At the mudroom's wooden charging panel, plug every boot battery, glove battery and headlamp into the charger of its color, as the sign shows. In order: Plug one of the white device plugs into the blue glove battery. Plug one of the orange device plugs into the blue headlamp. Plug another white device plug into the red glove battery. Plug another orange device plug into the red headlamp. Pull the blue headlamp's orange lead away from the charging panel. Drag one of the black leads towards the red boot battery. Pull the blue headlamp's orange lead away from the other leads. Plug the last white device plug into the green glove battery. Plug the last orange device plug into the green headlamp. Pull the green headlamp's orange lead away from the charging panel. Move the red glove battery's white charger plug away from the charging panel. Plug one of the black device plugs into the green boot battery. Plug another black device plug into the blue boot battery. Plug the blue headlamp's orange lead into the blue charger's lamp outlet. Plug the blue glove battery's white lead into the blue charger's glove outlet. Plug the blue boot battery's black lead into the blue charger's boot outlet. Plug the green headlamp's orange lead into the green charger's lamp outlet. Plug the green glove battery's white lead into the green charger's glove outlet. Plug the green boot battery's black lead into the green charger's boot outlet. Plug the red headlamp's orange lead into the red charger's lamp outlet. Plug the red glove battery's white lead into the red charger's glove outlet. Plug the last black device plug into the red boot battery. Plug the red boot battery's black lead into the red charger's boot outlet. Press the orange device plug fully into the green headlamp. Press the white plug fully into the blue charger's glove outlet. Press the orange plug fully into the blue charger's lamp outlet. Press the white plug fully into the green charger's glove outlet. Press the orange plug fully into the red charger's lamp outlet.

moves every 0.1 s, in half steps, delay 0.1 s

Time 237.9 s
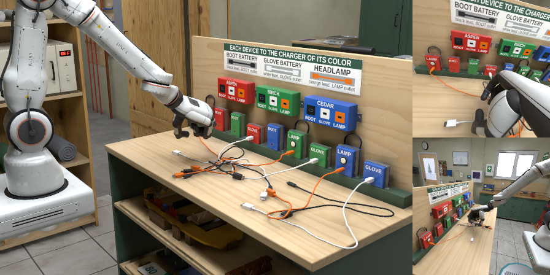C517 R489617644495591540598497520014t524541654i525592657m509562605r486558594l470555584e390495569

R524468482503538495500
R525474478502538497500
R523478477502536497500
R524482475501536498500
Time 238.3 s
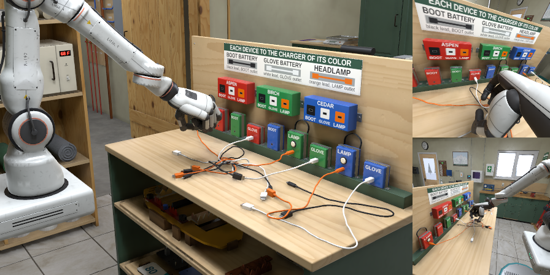C517 R495611640509590542599494492014t524541654i525592657m509562605r486558594l470555584e386495567

R522486474503536499500
R523490472502538501500
R525494471500536500500
R523498470500536500500
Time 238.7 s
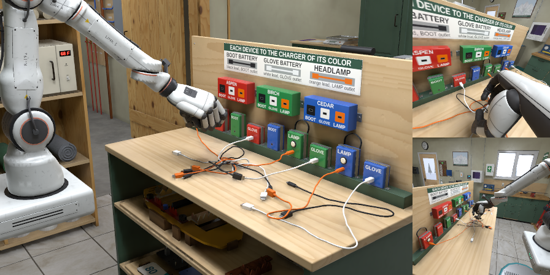C517 R501608634521590539593494465014t524541654i525592657m509562605r486558594l470555584e386495568

R523500470502536501500
R522500471502536501500
R523498472500538500500
R522500471500538500500
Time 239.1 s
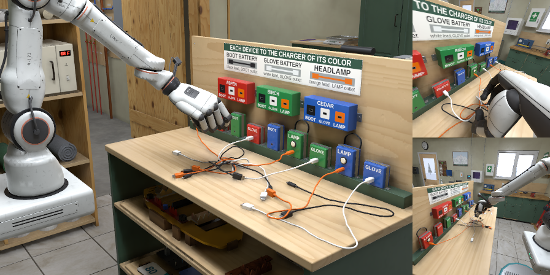C517 R506608627530589534580495441014t524541654i525592657m509562605r486558594l470555584e390495571

R521500473500536500500
R521500473500536500500
R520500475502536501500
R520500475503536499500
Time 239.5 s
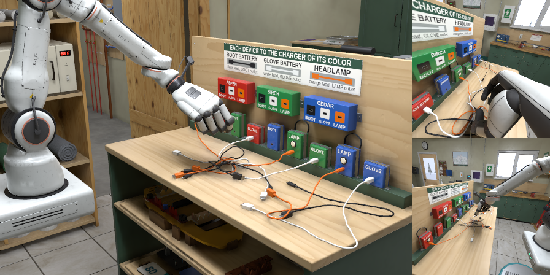C517 R511608621538589525561496421014t524541654i525592657m509562605r486558594l470555584e396497576

R521500473501538498500
R520500475501538498500
R521500476501536498500
R521500476501536498500
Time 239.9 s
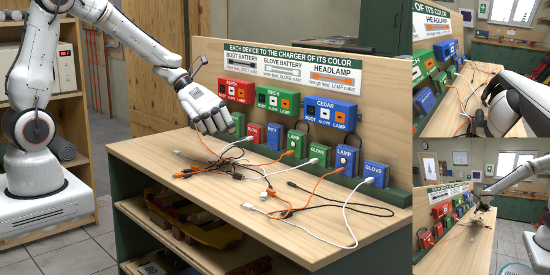C517 R516608615544588515536497407014t524541654i525592657m509562605r486558594l470555584e403499582

R518500476503536499500
R517502478503536499500
R517502478502536497500
R517504478504536498500
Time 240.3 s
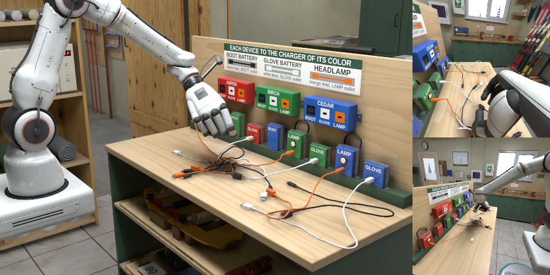C517 R520608609548588504510499400014t524541654i525592657m509562605r486558594l470555584e411503587

R519506479504536498500
R519508479503536499500
R518508481503536499500
R518510481504536498500
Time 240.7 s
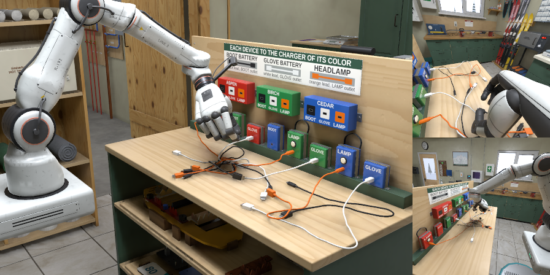C517 R525610605548587493482501402014t524541654i525592657m509562605r486558594l470555584e420509591

R518512481505536496500
R517512482504534498500
R517512482506536499500
R516516484507536497500
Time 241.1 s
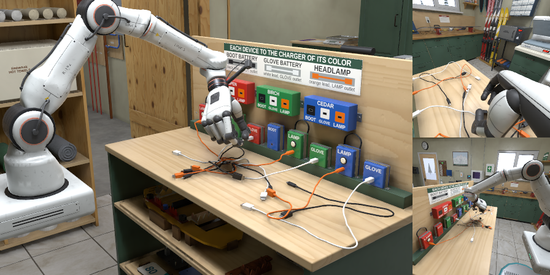C517 R528613600546587482456505410014t524541654i525592657m509562605r486558594l470555584e430517594

R516516484507536497500
R517516485507534497500
R517516485507534497500
R515516486507536497500
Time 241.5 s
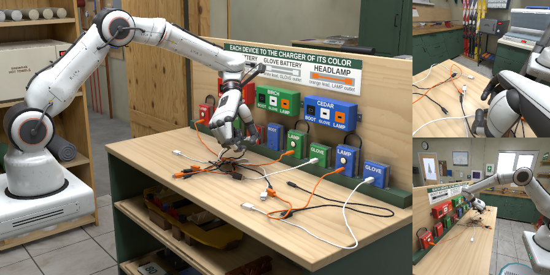C517 R532616597542587475434510426014t524541654i525592657m509562605r486558594l470555584e439525595

R515516486507536497500
R517516485507534497500
R515514486508532498500
R508508491507520497500
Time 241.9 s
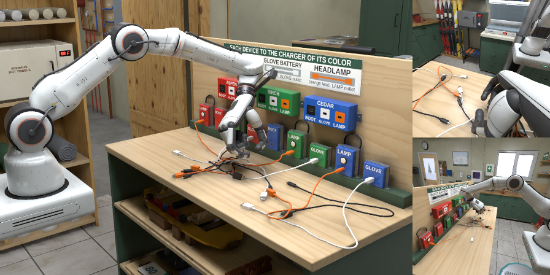C517 R535620594535588468416514447014t524541654i525592657m509562605r486558594l470555584e448535594

hold
hold
hold
hold
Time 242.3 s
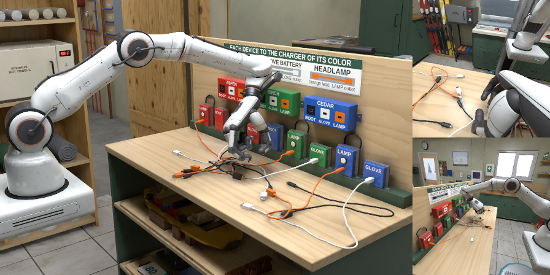C517 R536621593534588468413516453014t524541654i525592657m509562605r486558594l470555584e449536594

R503498488t500497501i500503500
R509498480500498500500t499492501i499508500
R513500473t497487507i497513507
R515500471500498500500t495486515i497516518
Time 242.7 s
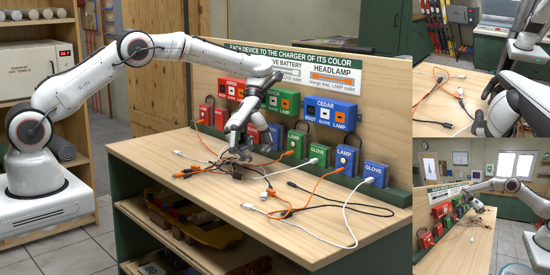C517 R537621590534588468414516452022t524536655i524597657m509562605r486558594l470555584e449536592

R518500466t498489518i498512517
R520498463500498500500
R522500457
R523500452498498499500t501498501
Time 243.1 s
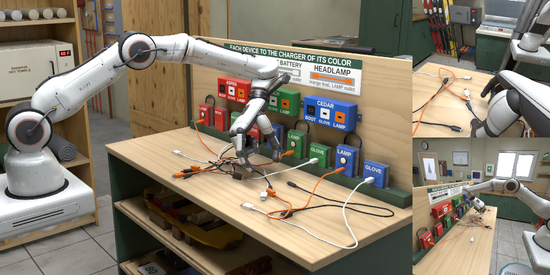C517 R542621583534589469414516451044t521522675i521612676m509562605r486558594l470555584e452538589

R526502450498496499500t501500500
R525500452
R524502454t500499500
R522504460501498498500
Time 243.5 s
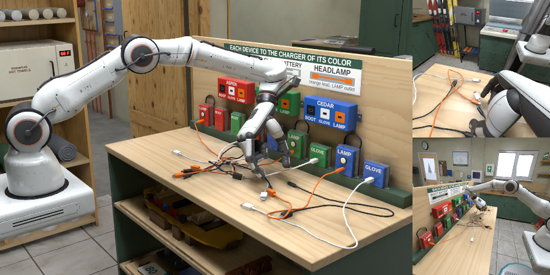C517 R548622572535589469415515449043t522522675i521612676m509562605r486558594l470555584e455540585

R517508468
R511512476498498499500
R507516483498496499500
R505518489
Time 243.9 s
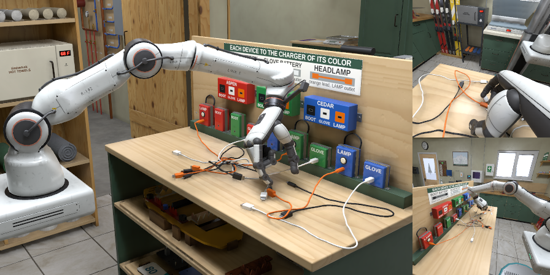C517 R551625566535588469416515448045t522521675i521612676m509562605r486558594l470555584e456543583

R502522494
R498526499
R497522501
R494512501
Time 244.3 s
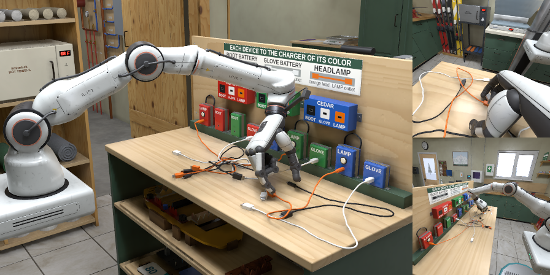C517 R552630565536588469416515447045t522521675i521612676m509562605r486558594l470555584e457544583

R478504504
R459498506
R453496509
R451498512
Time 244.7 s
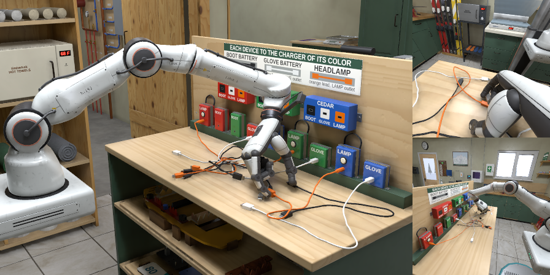C517 R547631566536588470417516447045t522521675i521612676m509562605r486558594l470555584e453537583

R451498515
R454498517
R459498521
R465494520
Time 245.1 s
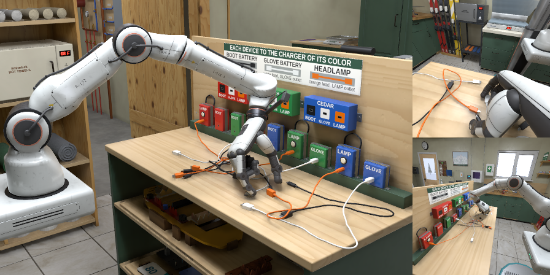C517 R537631569537588470417516447045t522521675i521612676m509562605r486558594l470555584e448530584

R482478509
R500464500t500500499i500497495
R508474503502502501500t500505493i501492485
R508494510t501510485i502489482
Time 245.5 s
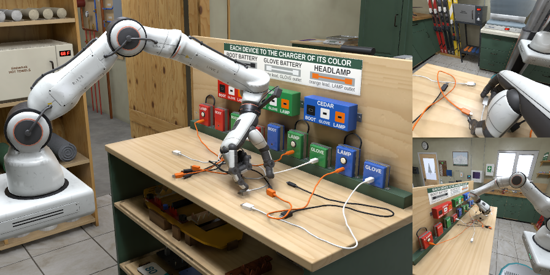C517 R535627572536588470417516447043t522521674i521609672m509562605r486558594l470555584e446527584

R507506514500502500500t501509482i502490488
R509506516500502500500t501505487i502490495
R507504514500502500500t501507494i501491499
R509502516500502500500t501509499
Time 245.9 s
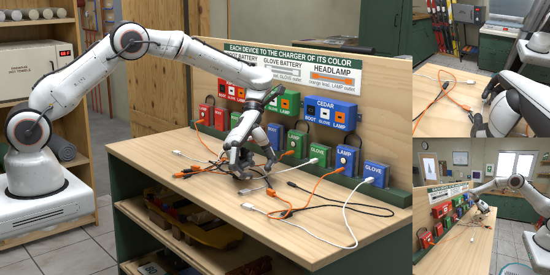C517 R537628575535589469416516449024t523533655i524595657m509562605r486558594l470555584e448531586

R507504514t501508500
R507504514498502499500t500505500
R507502514t500501500
R507504514501502498500t500502500
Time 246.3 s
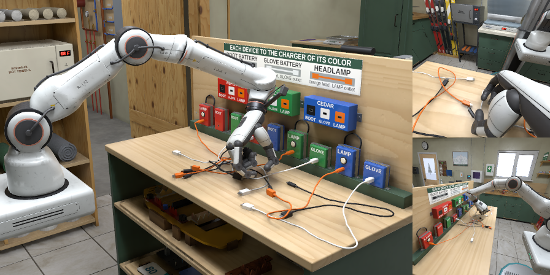C517 R539629578535588468415515450013t524542655i524591657m509562605r486558594l470555584e450535588

R508502513t500499499i500497499
R507504514500502500500t501502498i501495498m500500497r500500497l500501498
R508502517500502500500t500501500i500499500m500500501r500499500l500500501
R507504514i500502501m500500501l500500501
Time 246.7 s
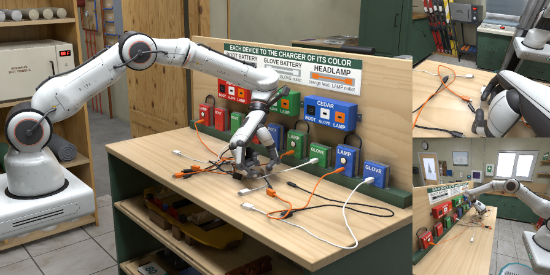C517 R541630581534588468414515451010t524543654i525588656m509562603r486558592l470556583e452539590

R504502508
hold
hold
hold
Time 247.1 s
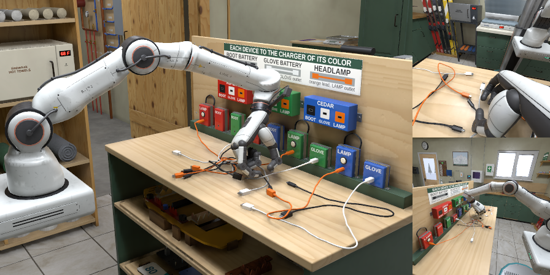C517 R542630583534588468414516451011t524543655i525590657m509562605r486557594l470556585e453541590

R503500488501504498500
R508504477502508497500
R514508468502512497500
R514512468502512497500
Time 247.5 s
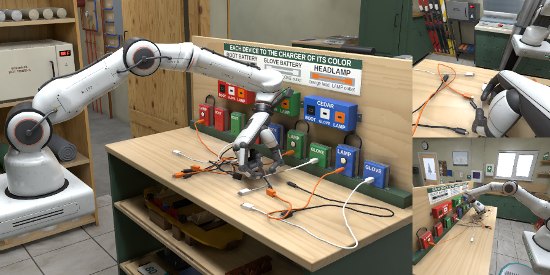C517 R544632579534588467412518456011t524543655i525590657m509562605r486557594l470556585e455543588

R511518476502508497500
R503524488501504498500
R501526496
R498526499
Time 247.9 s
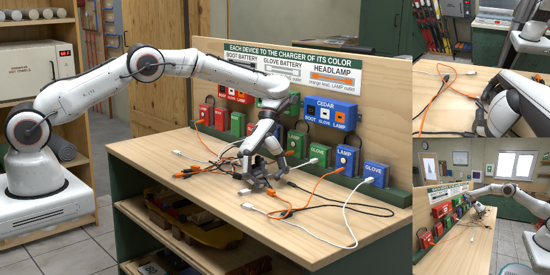C517 R545637576533588466410519460011t524543655i525590657m509562605r486557594l470556585e457546587

R498520499
R497514501
R498510499
Rt500503500i499499501
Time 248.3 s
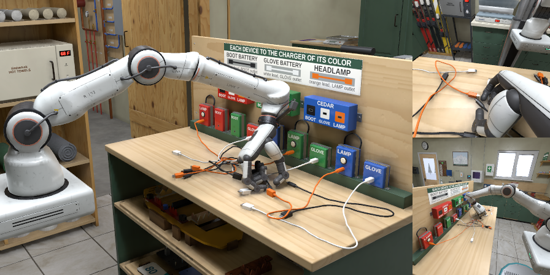C517 R545639576533588466410519460011t524543655i526589655m509562605r486557594l470556585e458547587

Rt500505500i499497501
R500508500
Rt500504500i500497502
Ri500498502
